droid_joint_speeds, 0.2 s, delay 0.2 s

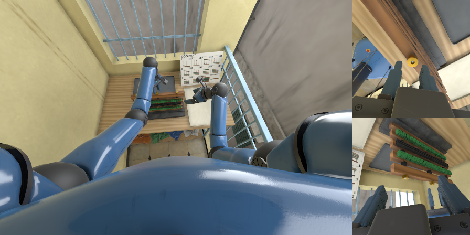R joints 6 6 116 32 -95 137, 540 -147 363, 45 48 -76, -74 68 0, 94. L joints -13 41 63 0 -105 58, 648 80 320, 0 0 -100, 70 -71 0, 34. Torso joints 843. Base. Camera 91 -7 988, 44 -4 -90, -10 -100 0

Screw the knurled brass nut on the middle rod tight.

[0.00, -0.01, 0.02, 0.00, 0.00, 0.00, 0.00, 0.00, -0.01, 0.03, 0.00, -0.01, 0.00, 0.64, 0.000, 0.000, 0.000, 0.00]
